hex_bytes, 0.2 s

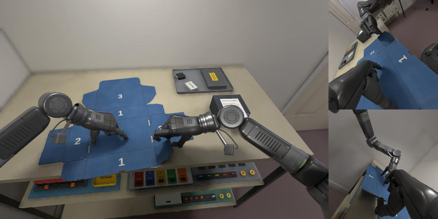R 10 471 289, -53 85 -2, -85 -53 -4, 27, tips 17 19 106, 16 77 108, 6 44 75, -10 40 66, -22 39 59. L -190 514 326, 0 100 1, -98 1 -21, 74, tips 14 14 122, 15 -106 123, 6 -44 74, -10 -40 67, -21 -39 59. Base. Head -13 42. Camera 527, 1 73 69, 100 -2 0

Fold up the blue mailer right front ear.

83994182584A7FF805BAB8008008008008008008008008008008008008008008008058037FD80080080063080B8127F2800800800800800800800800800800800800800800800800800
